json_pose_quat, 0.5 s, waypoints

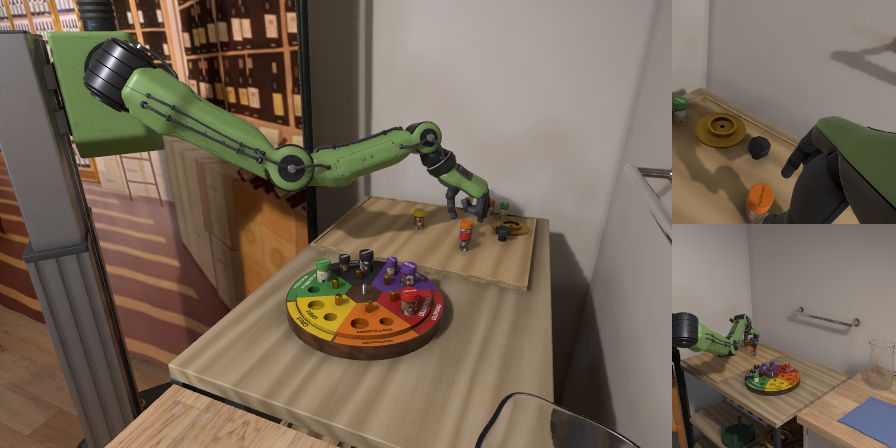R 727 -387 81, 18 15 -97, 67 -74 1, 27, tips 15 17 124, 15 76 126, 6 43 74, -10 41 66. Base. Camera 52 -1063 444, 41 83 -38, 89 -45 -2
{"arm": {"position": [0.727, -0.387, 0.081], "rotation": [0.040, -0.926, -0.358, -0.112], "gripper": 0.027, "thumb": [0.015, 0.017, 0.124], "index": [0.015, 0.076, 0.126], "middle": [0.006, 0.043, 0.074], "ring": [-0.010, 0.041, 0.066]}, "base": [0.000, 0.000, 0.000]}

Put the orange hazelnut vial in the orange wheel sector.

{"arm": {"position": [0.733, -0.381, 0.078], "rotation": [0.042, -0.924, -0.362, -0.116], "gripper": 0.028, "ring": [-0.010, 0.041, 0.065]}}
